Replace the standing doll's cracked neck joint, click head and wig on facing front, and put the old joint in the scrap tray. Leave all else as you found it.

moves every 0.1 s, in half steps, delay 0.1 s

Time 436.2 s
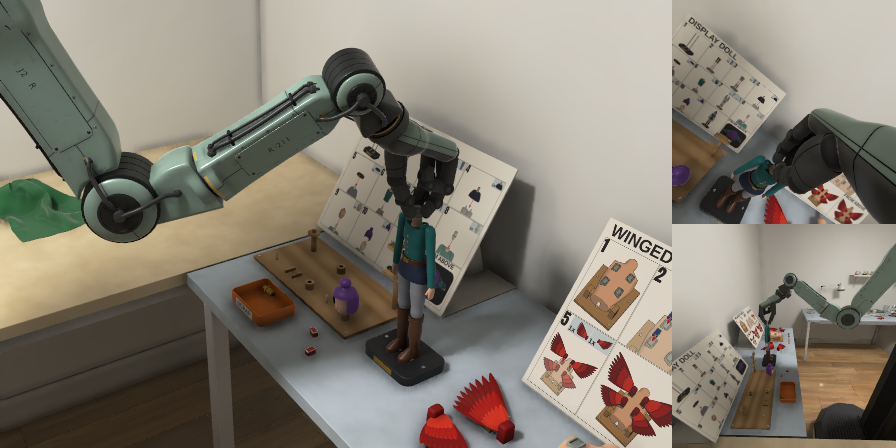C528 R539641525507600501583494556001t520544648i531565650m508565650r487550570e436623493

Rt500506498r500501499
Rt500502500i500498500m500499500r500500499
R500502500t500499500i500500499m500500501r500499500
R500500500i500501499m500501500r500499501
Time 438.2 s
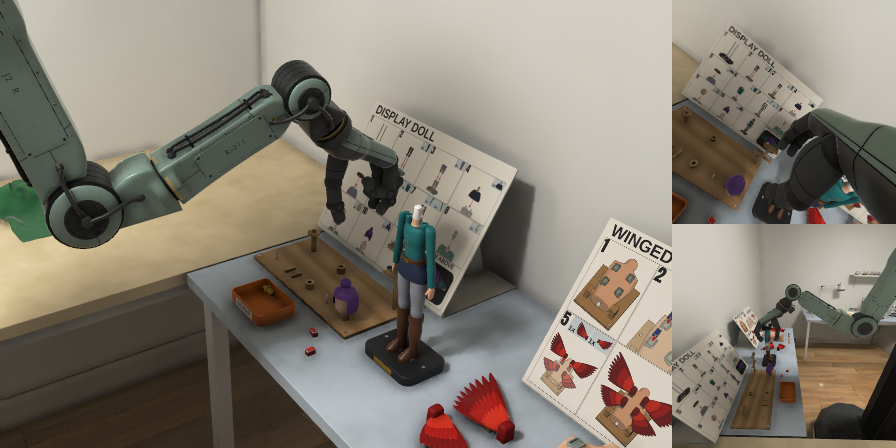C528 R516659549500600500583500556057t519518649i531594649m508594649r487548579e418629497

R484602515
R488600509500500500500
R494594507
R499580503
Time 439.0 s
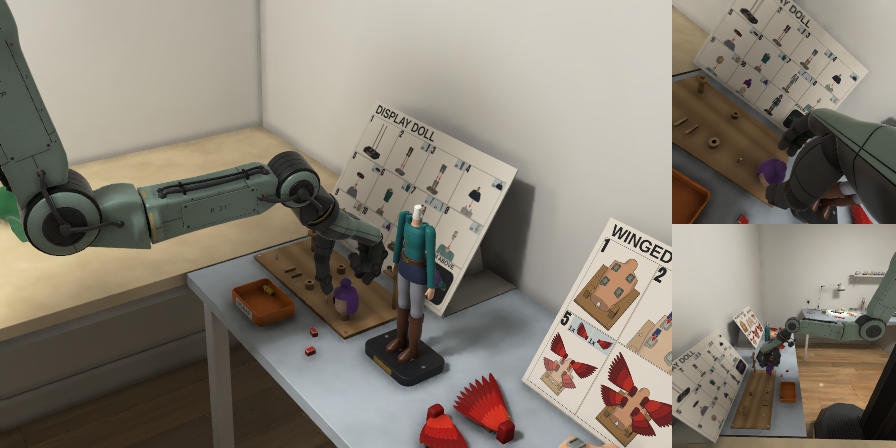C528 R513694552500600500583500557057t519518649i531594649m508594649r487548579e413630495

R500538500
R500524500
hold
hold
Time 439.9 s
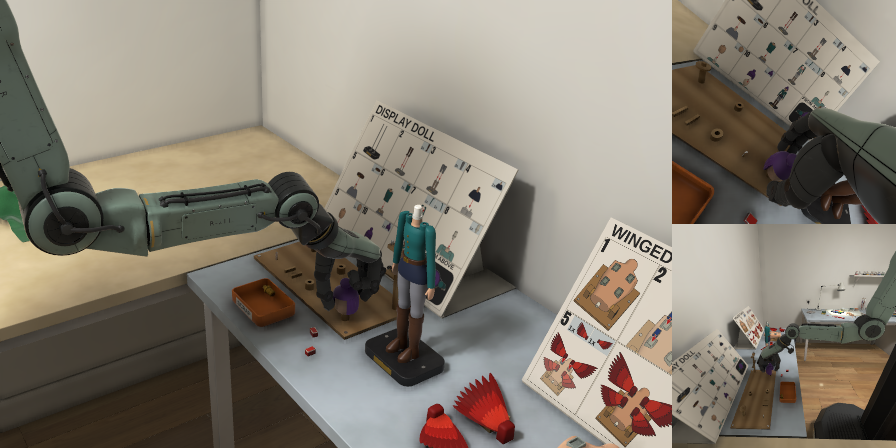C528 R513699552500600500583500556048t520523649i531590649m508590649r487548579e413630495

Rt500503500m500496500
Rt500503500i500496500m500496500
Rt500504500i500497500m500496500
Rt500504500i500497500m500496500
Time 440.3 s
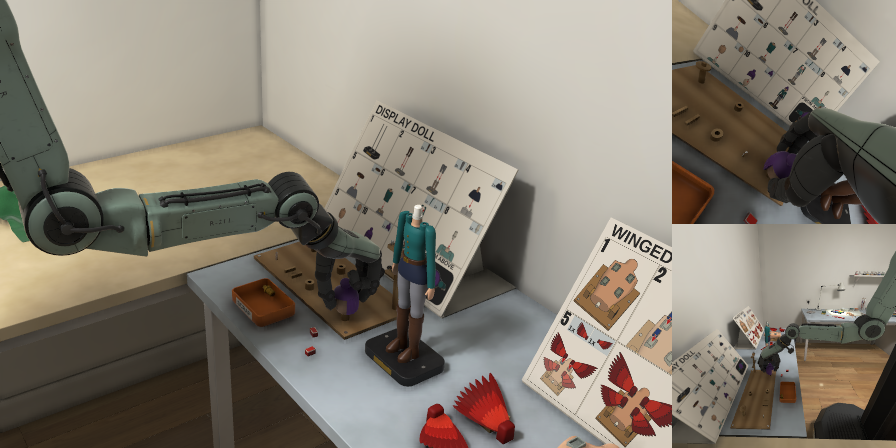C528 R513699552500600500583500556039t520527649i531585649m508585650r487548579e413630495

Rt500504500i500497500m500501500
R500500500t500499500i500496500m500501500
Rt500504499i500499500m500497499
Rt501510498i499497500m500494499r500501497
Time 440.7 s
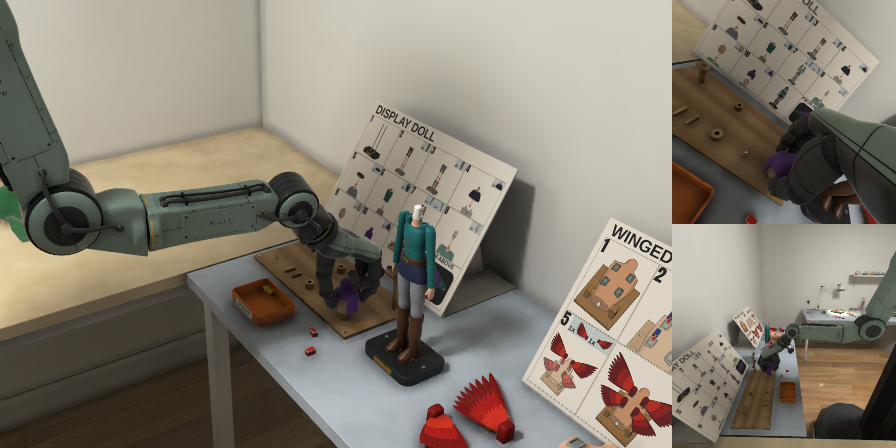C528 R513699552500600500583500556038t520528649i531584650m508585650r487548579e413630495

Rt501511498i499497499r500500496
Ri499495499m500494499
R500488500r500500497
R500472500r500500497
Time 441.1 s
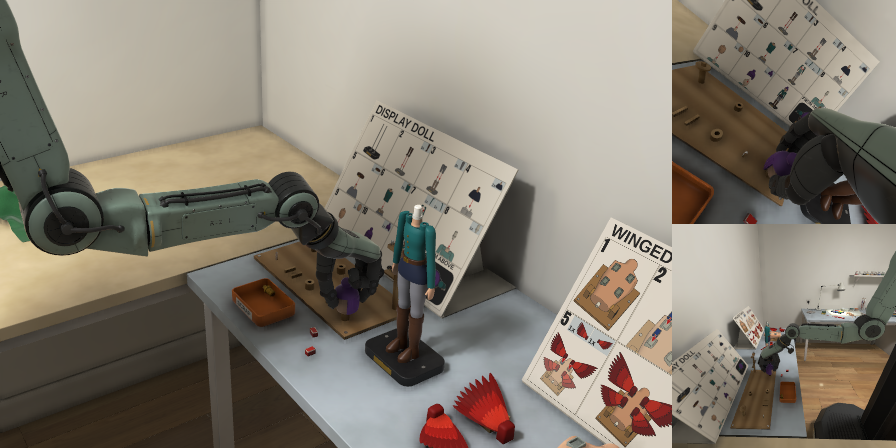C528 R513699552500600500583500556035t520530648i531584650m508585650r487548575e413630495

R500450500t500510498i499494499m499493498r500500497
R500432500r500501497
R503414497t500512498m500493498r500501497
R507402495t501513497i500493498m500492497r500501497
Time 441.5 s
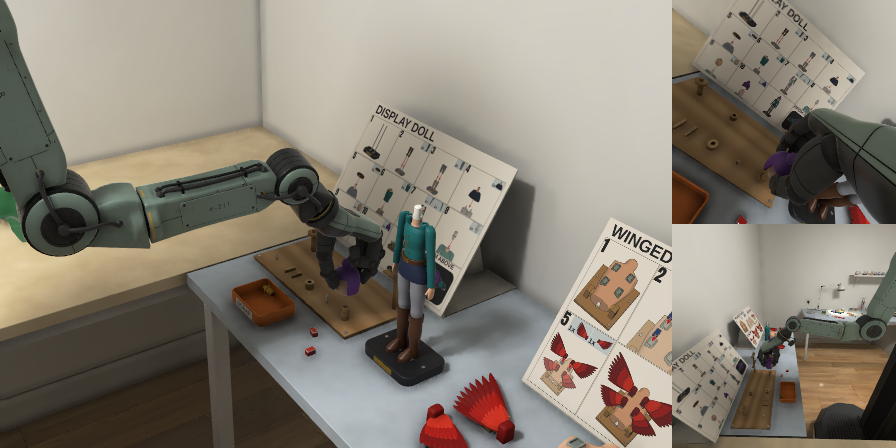C528 R513684552501600500583499556035t520530648i530584650m508584650r487549571e413630495

R508396493
R511396489t501513497r500501498
R516394485r500502499
R520396484501500502500
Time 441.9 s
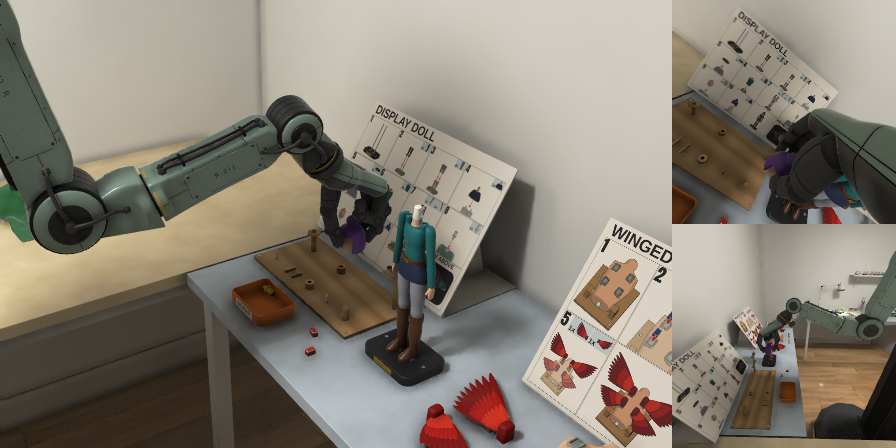C528 R515662550501600500583499556034t520530648i531583649m508584650r487551568e417629496

R524398480
R527400475500500500500
R534404465
R541410461500500500500
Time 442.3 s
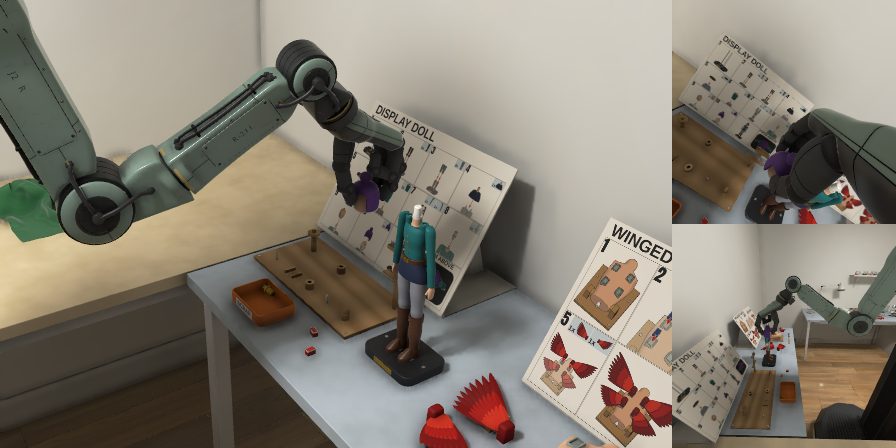C528 R521640544501600501583498556034t520530648i531583649m508584650r487551568e428626498

R548418453
R556430444500500500500
R559454441502500499500
R559480441
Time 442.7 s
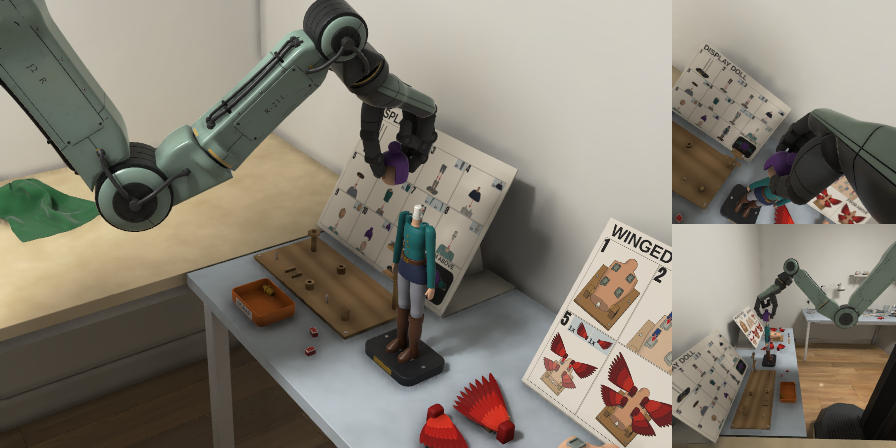C528 R533625532502600502583497556034t520530648i531583649m508584650r487551568e442620496

R543506456
R525522475
R510520492499500498500
hold
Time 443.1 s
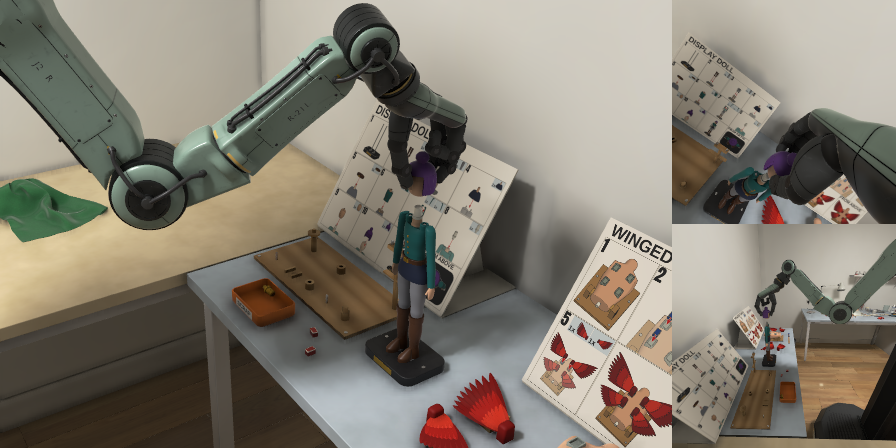C528 R539628526502600502583498556034t520530648i531583649m508584650r487551568e445619494

hold
hold
R500510500
R500520500
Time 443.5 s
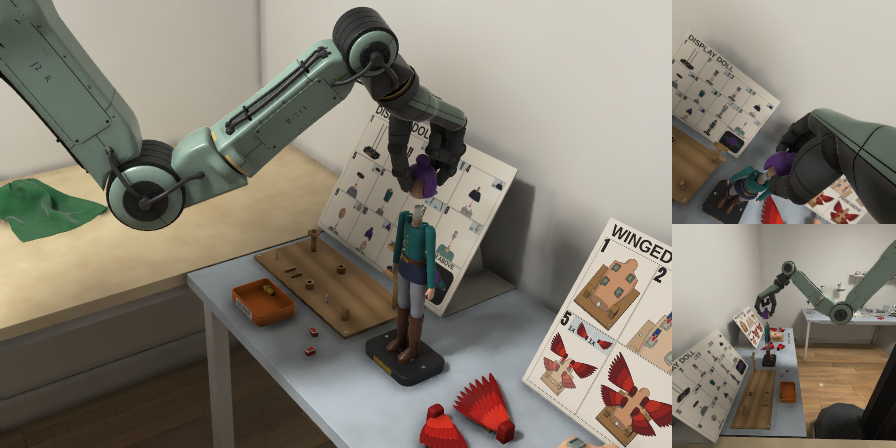C528 R539629526502600502583497556034t520530648i531583649m508584650r487551568e444619494

R498522501
R498518501
R500516500
R500514500
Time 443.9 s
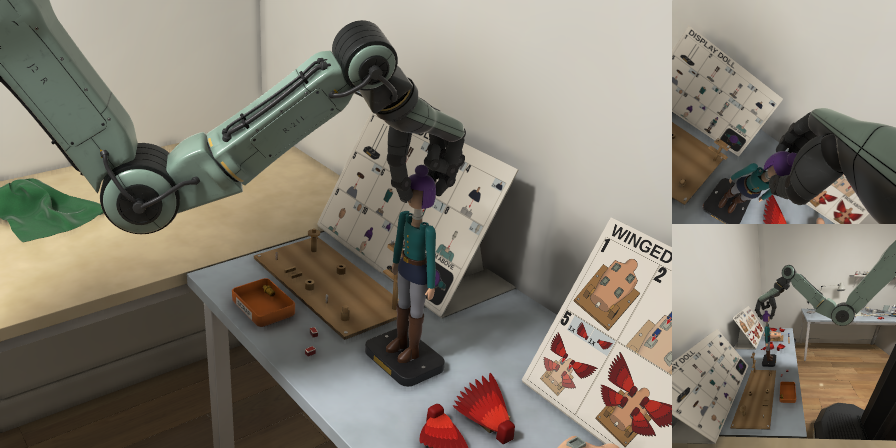C528 R539634526502600502583497556034t520530648i531583649m508584650r487551568e442620493

R500514500
R500514500
hold
hold
